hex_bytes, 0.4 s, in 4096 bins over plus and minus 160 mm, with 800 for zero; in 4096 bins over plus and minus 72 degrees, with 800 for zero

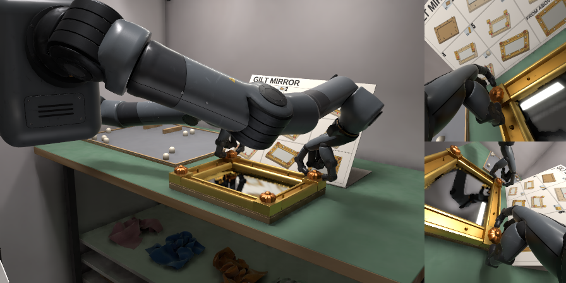R 267 348 1002, -1 100 1, -53 -1 85, 24, tips 17 19 108, 26 74 109, 6 44 74, -13 40 66. L 55 346 1191, 1 100 1, -65 1 -76, 23, tips 17 -19 107, 26 -74 109, 6 -44 75, -13 -40 66. Base. Camera 393, 0 25 97, 100 -1 0

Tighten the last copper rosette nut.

8017FE8047FE7FE8E6FEB80C8727E17FA79D7CF8007F77E18037F87E380A7F28037FF8028E6FC48137717D67F488C7BC8008007D88038017DE800800800
